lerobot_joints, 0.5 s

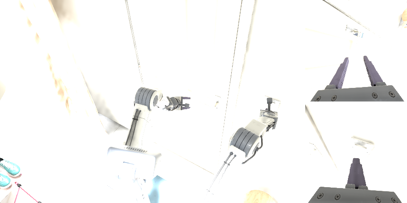R joints 7 47 79 79 16 85, 986 -204 1208, 77 18 -61, 27 -96 6, 0. L joints 11 44 106 136 23 -37, 887 231 1122, 75 -13 -65, -65 -32 -69, 47. Torso joints 901. Camera -47 -330 2388, 49 45 -75, 57 -81 -11
{"right_j1.pos": 6.8, "right_j2.pos": 47.1, "right_j3.pos": 79.0, "right_j4.pos": 79.0, "right_j5.pos": 15.8, "right_j6.pos": 84.8, "right_grip.pos": 0, "left_j1.pos": 10.5, "left_j2.pos": 44.0, "left_j3.pos": 105.6, "left_j4.pos": 136.4, "left_j5.pos": 23.0, "left_j6.pos": -37.0, "left_grip.pos": 59, "t1.pos": 901.4}

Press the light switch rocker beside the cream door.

{"right_j1.pos": 6.6, "right_j2.pos": 48.9, "right_j3.pos": 76.1, "right_j4.pos": 78.0, "right_j5.pos": 15.7, "right_j6.pos": 86.1, "right_grip.pos": 0, "left_j1.pos": 4.5, "left_j2.pos": 59.6, "left_j3.pos": 88.7, "left_j4.pos": 147.4, "left_j5.pos": 21.5, "left_j6.pos": -61.3, "left_grip.pos": 59, "t1.pos": 901.4}
